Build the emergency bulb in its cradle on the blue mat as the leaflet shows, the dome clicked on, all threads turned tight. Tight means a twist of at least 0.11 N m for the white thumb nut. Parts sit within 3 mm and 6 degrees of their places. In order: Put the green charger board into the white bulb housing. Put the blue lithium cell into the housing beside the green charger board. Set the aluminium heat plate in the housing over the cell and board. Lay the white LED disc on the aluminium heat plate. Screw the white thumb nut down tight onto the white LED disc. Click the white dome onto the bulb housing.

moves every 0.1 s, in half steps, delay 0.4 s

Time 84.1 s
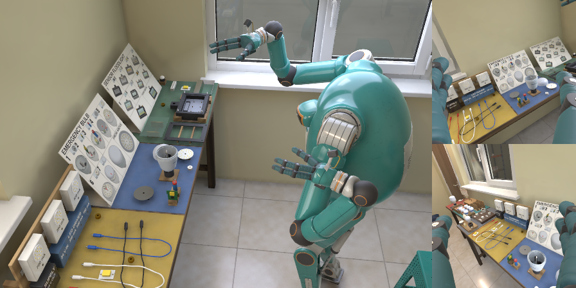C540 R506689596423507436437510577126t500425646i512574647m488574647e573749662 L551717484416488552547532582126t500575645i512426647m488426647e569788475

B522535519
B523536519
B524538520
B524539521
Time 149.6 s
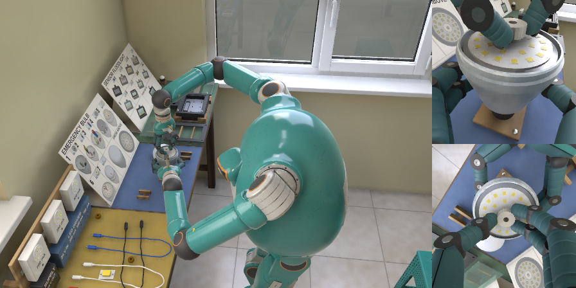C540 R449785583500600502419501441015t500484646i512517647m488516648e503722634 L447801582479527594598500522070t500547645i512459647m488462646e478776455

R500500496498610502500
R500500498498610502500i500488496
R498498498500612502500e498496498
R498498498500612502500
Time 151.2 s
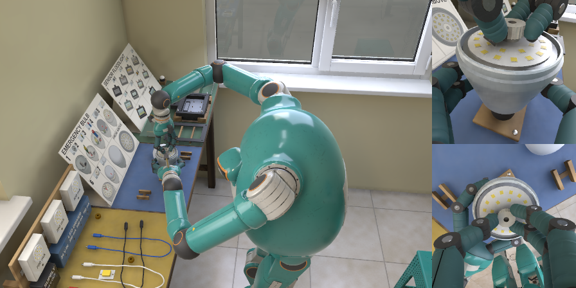C540 R448785582499600502577499564012t500486645i512515646m488514646e502726633 L447801582479527594598500522070t500547645i512459647m488462646e478775455

R500500502500612500500
R502500504500612502500e502498502
R502498502500610502500
R504498502498610502500
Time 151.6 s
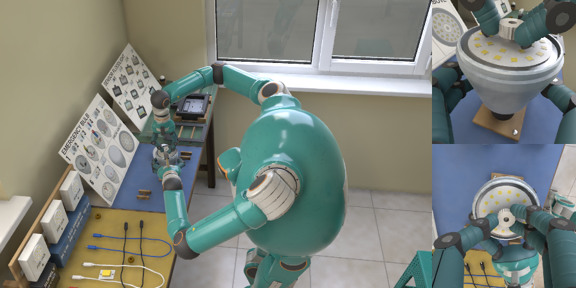C540 R448785583500600502599500486011t500486645i512515646m488514646e502727633 L447801582479527594598500522070t500547645i512459647m488462646e478776455

R504500500498612502500
R502500502498612500500
R502498500498610500500
R504498500500610502500
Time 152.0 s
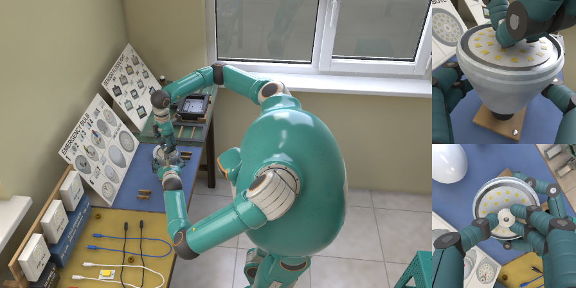C540 R448785583500600502557502418011t500486645i512515646m488514646e503728633 L447801582479527594598501522070t500547645i512459647m488462646e478776455

R504498500500604502500
R502498500500566500500
R500500500500524500500
hold
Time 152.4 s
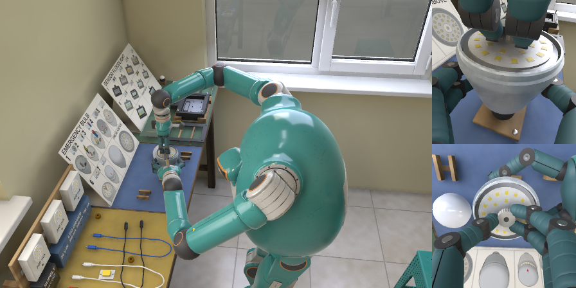C540 R449785584500600502477502403011t500486645i512515647m488514646e503730633 L447801582479527594598501522070t500547645i512459647m488462646e478776455

hold
R502498500
hold
R500498500500498500500t500507498i500494498m500495499
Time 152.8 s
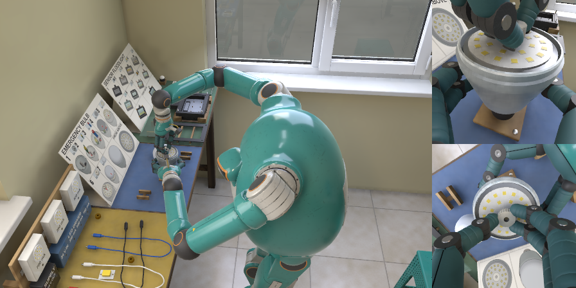C540 R449785583500600502450502413011t500486645i512515647m488514646e503730633 L447801582479527594598501522070t500547645i512459647m488462646e478776455

R500498500500494500500t500499500i500499500m500499500
R500498500500480500500t500498500i500501500m500501500
R500500500500456498500t500498500i500503500m500502500
R500500500502428498500t500497499i500503499m500503499
R498500500502404498500
R498500500500390498500t500498500i500501500m500502500
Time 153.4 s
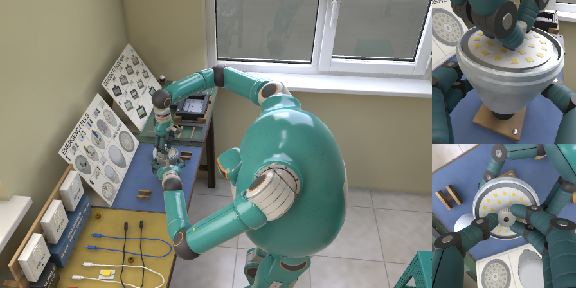C540 R449785583499600502453502412014t500485646i512516647m488515647e503730633 L447801582479527594598501522070t500547645i512459647m488462646e478776455

R498500500500386498500m500501499
R498500500500384500500
R498500498502384500500i500499500m500501500
R498500496502384498500m500500501
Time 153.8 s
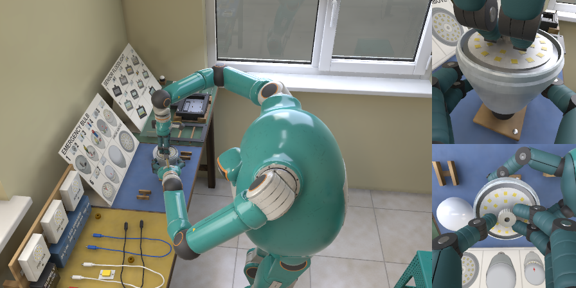C540 R449785584500600502510502401020t500482645i512519646m488518646e503729633 L447801582479527594598501522070t500547645i512459647m488462646e478776455

R498500496502384498500e496488500
R498500498500384498500t500499500
R500500498500384498500
R500498498500386500500
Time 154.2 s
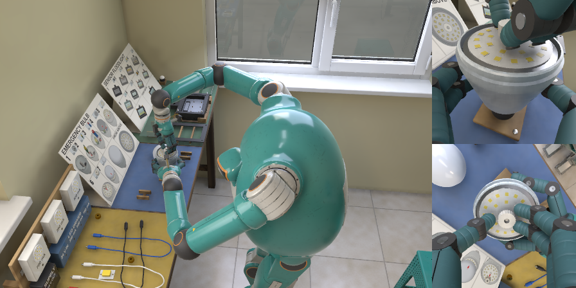C540 R448785583500600502582502443021t500481645i512520647m488519646e502728633 L447801582479527594598500522070t500547645i512459647m488462646e478776455

R500498498502386500500
R502500498502384498500m500501500
R502500496502384498500
R502500498500384498500
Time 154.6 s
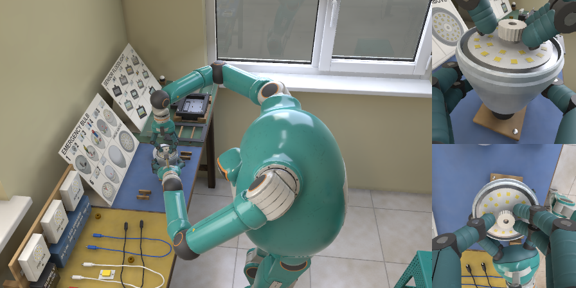C540 R448785583500600502596499526022t500480645i512519647m488519647e502726633 L447801582479527594598500522070t500547645i512459647m488462646e478776455

R502500500500384498500
R502500500500384498500
R502500500500384500500
R502500500502384500500
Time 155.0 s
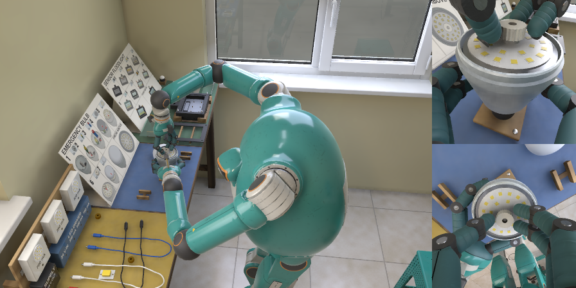C540 R448785582500600503543498590022t500480645i512519647m488519647e502725633 L447801582479527594598500522070t500547645i512459647m488462646e478776455

R504500502502384498500e502488502
R502500502502384498500
R500500502500386498500
R502502500500386498500
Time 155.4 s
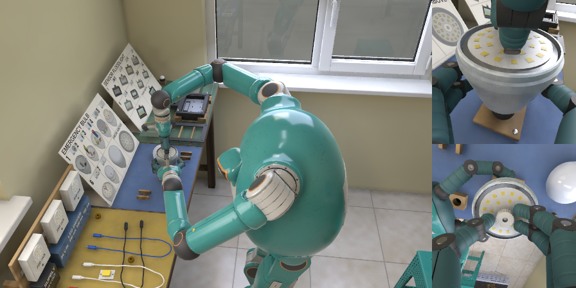C540 R449785582500600502459498591022t500480645i512519647m488520647e502725633 L447801582479527594598500522070t500547645i512459647m488462646e478776455

R502500502502384498500
R500498502502384500500
R498498502500384498500
R500500502500410498500
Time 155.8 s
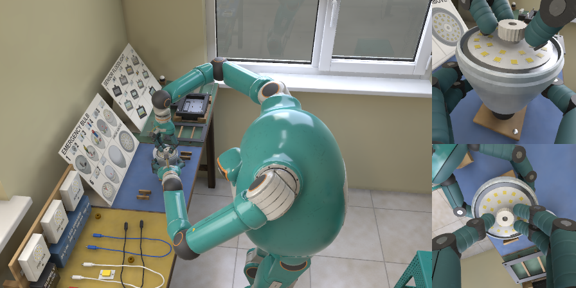C540 R449785583500600502404499528022t500480645i512519647m488520647e502723634 L447801582479527594598500522070t500547645i512459647m488462646e478776455

R500500502500456500500
R500500500
hold
hold
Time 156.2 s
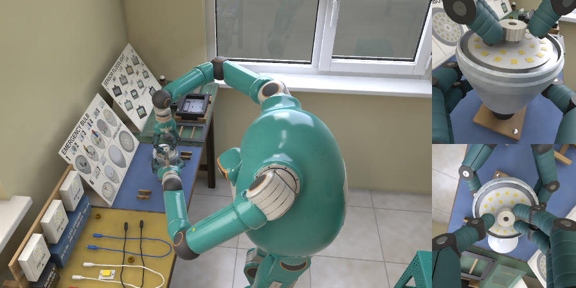C540 R449785583500600502415501447022t500480645i512519647m488520647e503722634 L447801582479527594598500522070t500547645i512459647m488462646e478776455

R500500500500502500500t500505500i500495500m500495500
R500500500500504500500
R500500500500510500500t500505500i500495500m500495500
R500500500500522500500t500499500i500500499m500494500
R502500500500558500500t500502499i500497499m500498499
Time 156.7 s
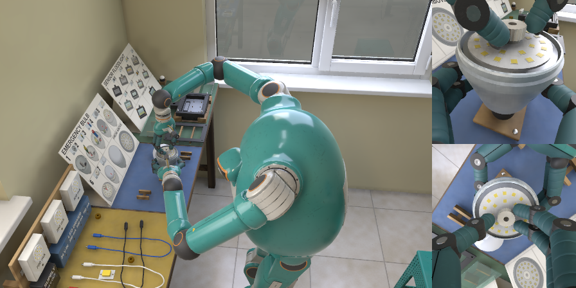C540 R449785583500600502421501438022t500480645i512519647m488519647e503722634 L447801582479527594598500522070t500547645i512459647m488462646e478776455

R502500498500592500500t500508497i500494498m500495498
R500500498500608502500t500511496i500492498m500493497
R500500498500610502500e498498498
R500500498498610502500t500510496i500492497m500492497
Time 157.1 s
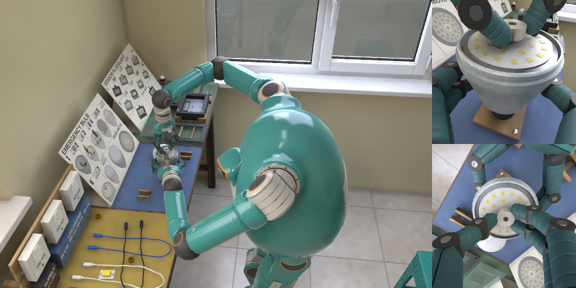C540 R449785583500600502414501450016t500483646i512516647m488515647e503723634 L447801582479527594598500522070t500547645i512459647m488462646e478776455

R498500498498612502500m500493497
R498502498500612502500
R498500498500612502500 Lt500482499i500517497m500512499
R498500498498610502500t500511495i500491497m500493497
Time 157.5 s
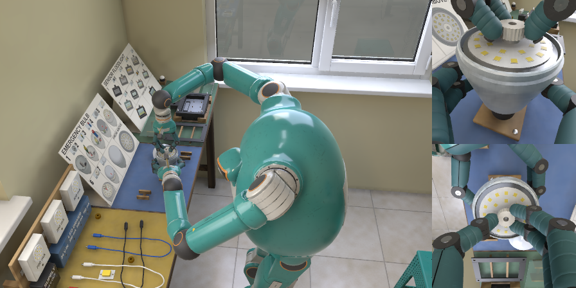C540 R449785583500600503404499526012t500485645i512515647m488514647e503723634 L447801582479527594598500522070t500547645i512459647m488462646e478776455

R498500500498610502500t500513495i500490497m500491497
R496500500500612500500i500489496
R496500500500612500500
R498500500500610502500
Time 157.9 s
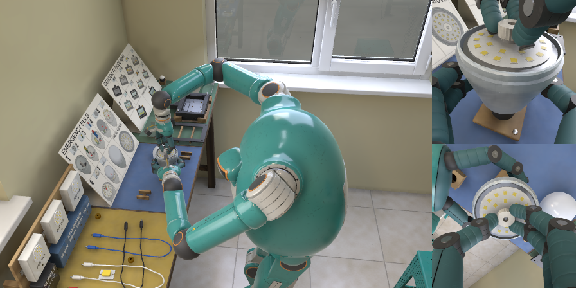C540 R449785582500600503455498589012t500485645i512515646m488514646e502724633 L447801582479527594598500522070t500547645i512459647m488462646e478776455

R498500502500610502500
R498500502498612502500e502498502
R498500502498612502500
R500500502500612502500
